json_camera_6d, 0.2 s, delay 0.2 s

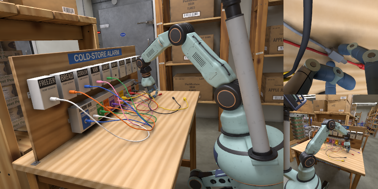R 66 13 1305, 22 89 39, 64 -43 64, 33, tips 0 28 103, 20 11 146, -20 11 146. Base. Camera 371, -8 -96 -26
{"arm": {"position": [0.066, 0.013, 1.305], "rotation": [-0.739, -0.106, 0.665, 0.637, -0.434, 0.638], "gripper": 0.033, "thumb": [0.000, 0.028, 0.103], "index": [0.020, 0.011, 0.146], "middle": [-0.020, 0.011, 0.146]}, "base": [0.000, 0.000, 0.000]}

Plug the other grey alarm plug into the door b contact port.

{"arm": {"position": [0.066, 0.014, 1.305], "rotation": [-0.740, -0.108, 0.664, 0.636, -0.434, 0.638], "gripper": 0.025, "thumb": [0.000, 0.028, 0.102], "index": [0.012, 0.007, 0.144], "middle": [-0.012, 0.007, 0.144]}, "base": [0.000, 0.000, 0.000]}
